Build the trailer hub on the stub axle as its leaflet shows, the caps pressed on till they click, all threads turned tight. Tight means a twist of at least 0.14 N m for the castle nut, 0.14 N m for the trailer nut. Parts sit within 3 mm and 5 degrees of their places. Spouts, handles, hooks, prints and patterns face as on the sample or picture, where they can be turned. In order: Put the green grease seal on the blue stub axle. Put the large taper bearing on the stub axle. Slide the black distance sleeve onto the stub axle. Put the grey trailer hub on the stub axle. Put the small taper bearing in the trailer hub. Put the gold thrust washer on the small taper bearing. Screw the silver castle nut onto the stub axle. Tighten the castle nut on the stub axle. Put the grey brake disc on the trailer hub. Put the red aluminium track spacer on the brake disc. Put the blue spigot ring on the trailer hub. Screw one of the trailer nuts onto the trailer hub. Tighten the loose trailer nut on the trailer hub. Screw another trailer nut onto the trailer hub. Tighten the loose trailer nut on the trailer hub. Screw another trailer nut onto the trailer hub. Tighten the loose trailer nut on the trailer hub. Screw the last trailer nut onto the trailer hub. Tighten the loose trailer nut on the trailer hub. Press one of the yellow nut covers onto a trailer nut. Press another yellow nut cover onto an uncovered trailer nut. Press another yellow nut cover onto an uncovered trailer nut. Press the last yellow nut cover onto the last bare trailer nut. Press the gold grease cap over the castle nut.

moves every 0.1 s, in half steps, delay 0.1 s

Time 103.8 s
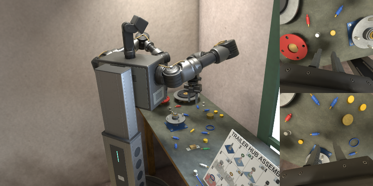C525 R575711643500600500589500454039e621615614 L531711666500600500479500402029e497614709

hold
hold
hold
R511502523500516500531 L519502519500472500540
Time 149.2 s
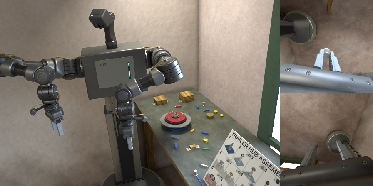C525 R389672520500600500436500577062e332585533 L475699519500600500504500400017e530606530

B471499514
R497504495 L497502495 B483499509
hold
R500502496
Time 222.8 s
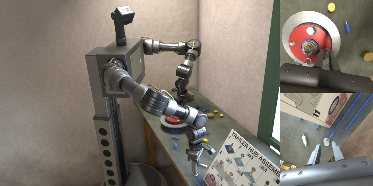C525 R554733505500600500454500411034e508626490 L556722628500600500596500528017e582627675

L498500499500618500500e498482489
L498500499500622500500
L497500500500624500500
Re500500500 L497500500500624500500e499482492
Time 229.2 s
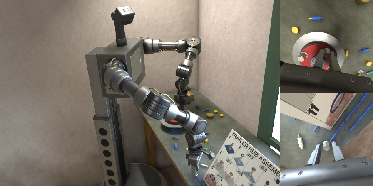C525 R554740505500600500457500410034e509630491 L556722628500600500552500415017e582621673

L499500502500624500500
L499500502500622500500e495482484
L499500502500622500500
L500500500500622500500
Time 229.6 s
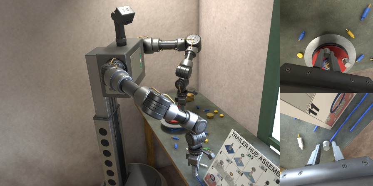C525 R554740505500600500457500410034e509630491 L556722628500600500468500405017e582618671

L500500500500622500500
L500500500500622500500e495478484
L499500502500622500500
L497500500500622500500e498492493
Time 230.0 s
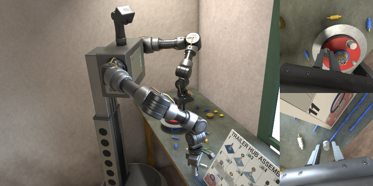C525 R554740505500600500457500410034e509630491 L556722628500600500407500463017e581614668

L499500502500624500500e500508503
L499500502500622500500
L498500499500622500500
L498500499500622500500e502504504
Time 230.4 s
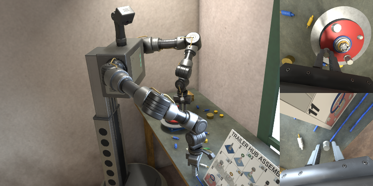C525 R554740505500600500457500410034e509630491 L556722628500600500412500547017e581613668

L498500499500624500500
L499500502500614500500
L497500500500576500500
R498500499
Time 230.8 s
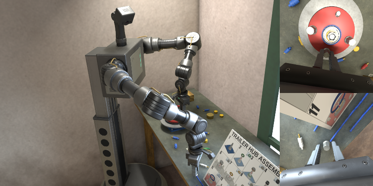C525 R554740505500600500457500410034e509630491 L556722628500600500474500597017e580613667

hold
hold
L497500500500498500510
L498500499500492500500
L498500499500460500500
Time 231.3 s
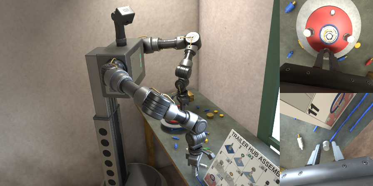C525 R554740505500600500457500410034e509631491 L556722628500600500480500598017e580613667

L499500502500426500500
L499500502500406500500
L502500501500404500500
L501498498498404499500e502510507
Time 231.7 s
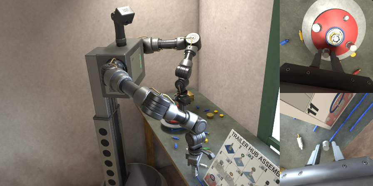C525 R554740505500600500457500410034e509631491 L555722628500600500440499580027e581615668

L500500500500410500500
L500500500500440500500
L499500502500474500483
hold
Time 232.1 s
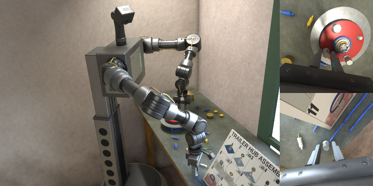C525 R554740505500600500457500410034e509630491 L556722628500600500406500534027e581617670

L500500500500504500500
L500500500500514500500
L499500502500520500500
L499500502500526500500
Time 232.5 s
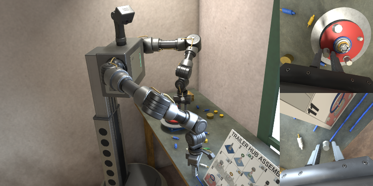C525 R554740505500600500457500410034e509630491 L556722628500600500406500535020e581617670

L498500503500528500500
L498500503500528500500
L498500503500528500500
L499500502500528500500
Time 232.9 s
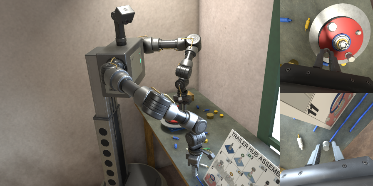C525 R554740505500600500457500410034e509630491 L556722628500600500414500552017e581617670

L499500502500528500500
L499500502500528500500
L499500502500528500500
L499500502500530500500e498490493
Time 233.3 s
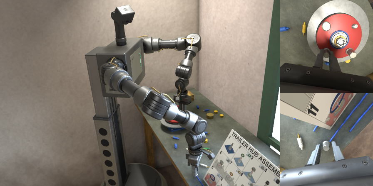C525 R554740505500600500457500410034e509630491 L556722628500600500426500567017e581616669

L499500502500528500500
L499500502500522500500
L499500502500492500500
hold
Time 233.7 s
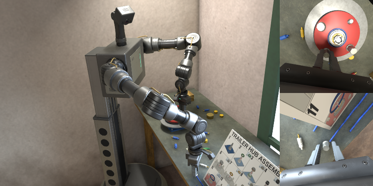C525 R554740505500600500457500410034e509630491 L556722627500600500439500579017e581615668

hold
hold
hold
R500500500500500500476
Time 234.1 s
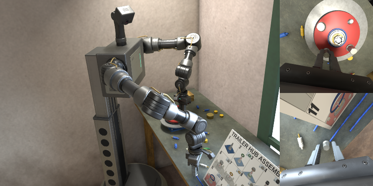C525 R554740505500600500457500410034e509630491 L555722628500600500434500575017e581615669

hold
hold
hold
hold
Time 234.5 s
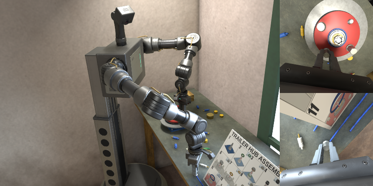C525 R554740505500600500457500410017e509630491 L555722628500600500434500575017e581615669

hold
R499488502500498500493 L501500498500500500510
R499464504500492500500 L501500498500500500508
R496444519500478500500
R491438546500454500500e495466494
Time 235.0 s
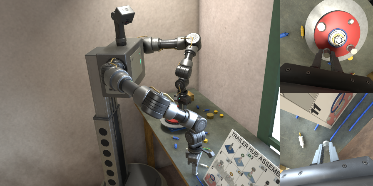C525 R554737506500600500459500409017e509628490 L556722628500600500434500575027e581615669

R483444577500430500500e504474501
R479456606500412500500e524476515
R474468623500400503500e544476532 L500488500
R474476630500392503500e557480544 L502466501
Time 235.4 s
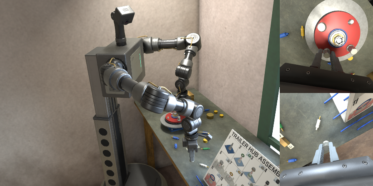C525 R551726520501600500502500400017e510622490 L556722628500600500434500575025e581615669

R475480628502388501500 L515452503500482500500
R475482625500390500500 L536454509500448500500
R474482623500390500500e572484578 L558472513500418500514
R476480624502388501500e572482588 L574492514500400500500
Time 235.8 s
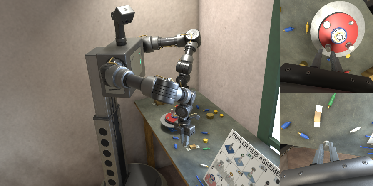C525 R545721546500600500573499431017e522618501 L559714628500600500423500564025e581609672

R477480622502388501500e569482595 L578508515500392500500
R476482624502390501500 L575516516500390500500
R473482624500388500500 L572520513500390500500
R473482624500388500500 L569520514501390498500
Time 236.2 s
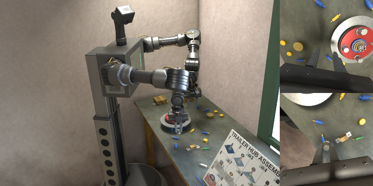C525 R541717571500600500600500504017e537615521 L574715631499600500400499495039e583611681

R474480627500390500500 L568520513501390498500
R473480631500390503500e538484637 L568520513500390500500
R474484627500396500500e527484639 L568520513498390499500e502530514
R476494621500404500500e516496633 L569518514500390497500
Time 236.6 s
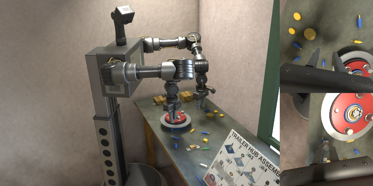C525 R535714597500600500567500574017e547613547 L588719634499600500433500426039e584619686

R480510602500422500500e509512606 L567518514501392498500
R485528568502446501500e503526574 L568518513500392500500
R494532532502470501500 L569520511500392500500
R498520509 L572522510501390498500
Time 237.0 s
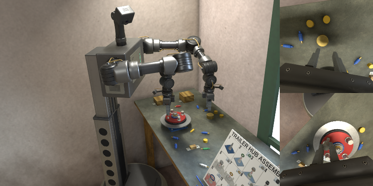C525 R531715619500600499517501599017e549614570 L602723637500600500505500400039e584625687

R500506500 L572526510501390498500
R500500497501500498500 L572532513501390498500
L565538513500402500500
L550544509500422500500
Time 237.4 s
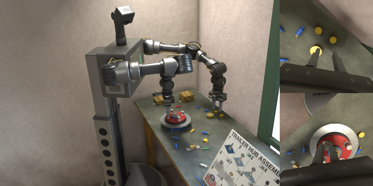C525 R531718620500600500511500599017e549616572 L617728639500600500574500433039e583634682

L531540505500450497500
L513522499500478497500
hold
hold
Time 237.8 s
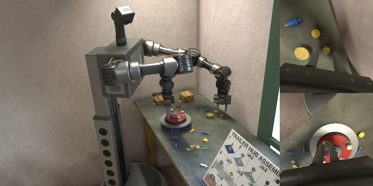C525 R531718620500600500511500599017e549616572 L625736641500600500595500467039e580642674

hold
R500502500
R500506500
R500516500
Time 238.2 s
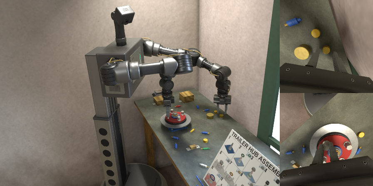C525 R531718620500600500511500599017e549616572 L625736641500600500594500467039e580642674

R500520500499508502500
R499514502499550502500
R499506502500594500500
R499504502500618500500
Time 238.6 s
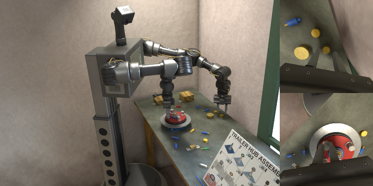C525 R531721620500600500524500597017e549619572 L625736641500600500594500467039e580641674

R499504502500624500500
R499504502500626500500
R499504502500626500500e498518499
R499504502500626500500
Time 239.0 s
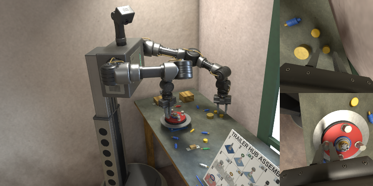C525 R531721619500600500589500545017e549624569 L625736640500600500594500467039e580642674

R499504502500626500500
R499504502500624500500
R499504502500624500500e500498507
R499504502500628500500
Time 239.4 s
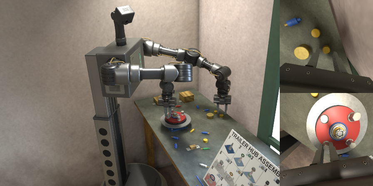C525 R531721619500600500592500460017e549627568 L625736640500600500594500467039e580641674

R500504503499626502500e499504504
R500504503499626502500
R500504503500628500500e500498507
R499504502500628500500e501492506
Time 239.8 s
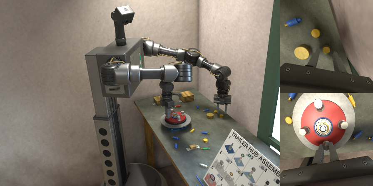C525 R530721620500600500527500404017e549627568 L624735641500600500594500467039e580641674

R500504503499626502500
R500504503500626500500
R499504502500626500500e500500503
R500504500500626500500e501492506
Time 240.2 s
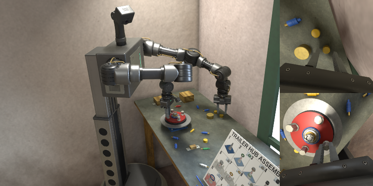C525 R530721620500600500442500418017e549628568 L624736641500600500594500467039e580641674

R500504500500626500500
R500504500500626500500
R499504502500626500500e502494501
R499504502500626500500e502488504
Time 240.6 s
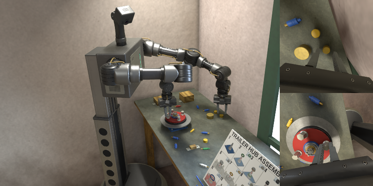C525 R531721620500600500400500494017e549628568 L625736641500600500594500467039e580642674

R499504502500618500500
R499504502500578500500
hold
R499504502502506501500
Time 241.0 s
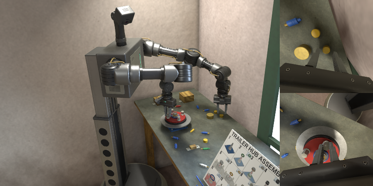C525 R531721620500600499423501564017e549628569 L625736641500600500594500467039e580642674

hold
hold
R499502502500500500510
R499500502500490500500
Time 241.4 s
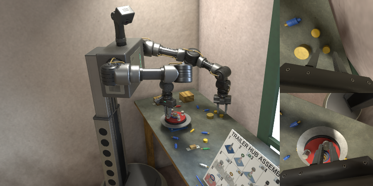C525 R531721620500600500425500566017e549628568 L625736641500600500594500467039e580642674

R499500502500450500500
R499500502502408501500e501480506
R500500500500384500500
R500500500500378500500
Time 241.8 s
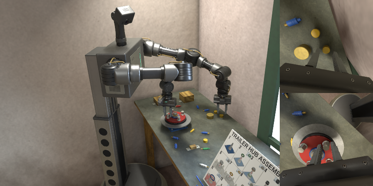C525 R531721620500600500404500528027e549626569 L625736641500600500594500467039e580642674

R500500500500378500500
R500498500500378500500
R498500499500378500500e502476511
R498500499500378500500
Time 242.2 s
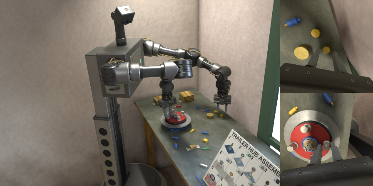C525 R531721620500600500417500444027e549623571 L625736641500600500594500467039e580642674

R500498500500378500500e500502497 Le500498500
R499498502500378500500
R500500500500378500500
R500502500500378500500
